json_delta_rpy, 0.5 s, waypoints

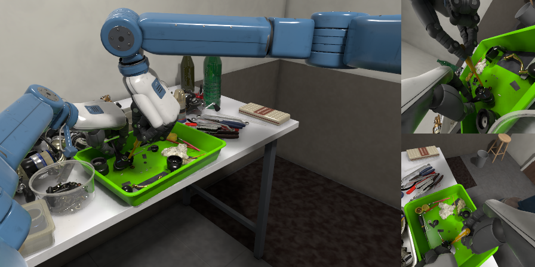R 835 -179 134, 51 12 -85, -67 -56 -48, 0, tips 21 52 176, 33 80 178, 8 65 173, -14 61 80, -31 59 72. L 962 -156 51, 36 -29 -88, 10 96 -28, 0, tips 21 -51 176, 24 -77 178, 9 -64 89, -15 -61 79, -31 -59 72. Camera 205 203 492, 66 -61 -44, -68 -73 0

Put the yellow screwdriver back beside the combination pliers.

{"right": {"position": {"x": -5.4, "y": -1.5, "z": 10.0}, "rotation": {"roll": 0.0, "pitch": 0.1, "yaw": 0.1}, "thumb": {"thumb_x": 5.2, "thumb_y": 21.5, "thumb_z": -7.0}, "index": {"index_x": -3.6, "index_y": -20.3, "index_z": -8.2}, "middle": {"middle_x": -0.1, "middle_y": -1.3, "middle_z": -0.6}, "ring": {"ring_x": -0.7, "ring_y": -0.4, "ring_z": 0.2}, "little": {"little_x": 0.6, "little_y": 0.0, "little_z": 0.0}}, "left": {"position": {"x": -0.2, "y": -0.4, "z": -2.6}, "rotation": {"roll": 0.2, "pitch": 0.2, "yaw": 0.0}, "thumb": {"thumb_x": 5.4, "thumb_y": -27.0, "thumb_z": -10.0}, "index": {"index_x": 3.3, "index_y": 22.1, "index_z": -8.7}, "middle": {"middle_x": -0.1, "middle_y": 0.2, "middle_z": 0.3}, "ring": {"ring_x": -0.5, "ring_y": -0.7, "ring_z": 0.0}, "little": {"little_x": 0.9, "little_y": 0.4, "little_z": 0.7}}}
